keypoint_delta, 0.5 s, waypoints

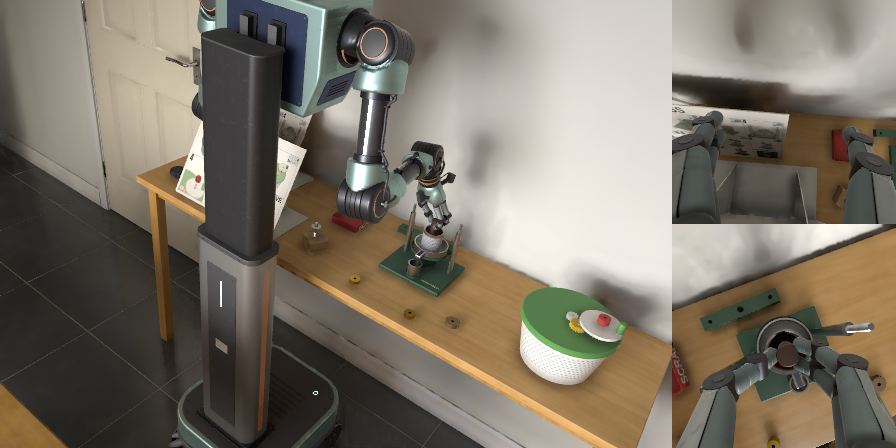R 375 919 1438, 29 94 16, 57 -4 -82, 14, tips 0 -14 145, 12 18 147, -12 17 146. L -29 700 1842, 28 87 41, 82 0 -57, 126, tips 0 75 145, 12 -74 147, -12 -74 147. Base. Camera 1862, 6 55 83, 100 -10 0

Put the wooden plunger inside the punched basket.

R500512500508499490493501513t500516493i500486495m500488496 L501500501498500498498500498 B500500500
